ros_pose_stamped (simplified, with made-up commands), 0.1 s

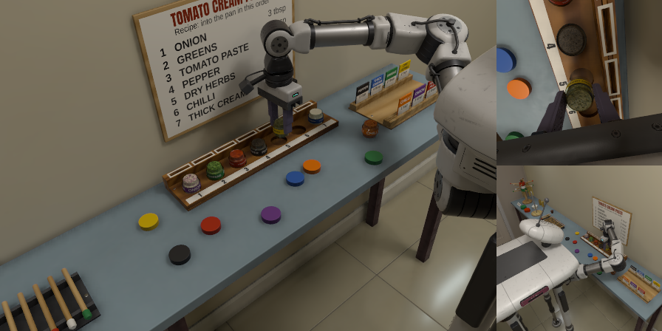R 693 57 786, -1 0 -100, 100 1 -1, 40. Base. Camera 16 618 1379, 65 -43 -63, -61 -79 -8
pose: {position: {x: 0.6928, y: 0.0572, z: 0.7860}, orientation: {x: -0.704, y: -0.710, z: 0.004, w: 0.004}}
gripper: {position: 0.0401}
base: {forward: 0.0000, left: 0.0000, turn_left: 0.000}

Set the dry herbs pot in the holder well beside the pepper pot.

pose: {position: {x: 0.6974, y: 0.0625, z: 0.7810}, orientation: {x: -0.705, y: -0.710, z: 0.001, w: 0.002}}
gripper: {position: 0.0301}
base: {forward: 0.0000, left: 0.0001, turn_left: 0.000}
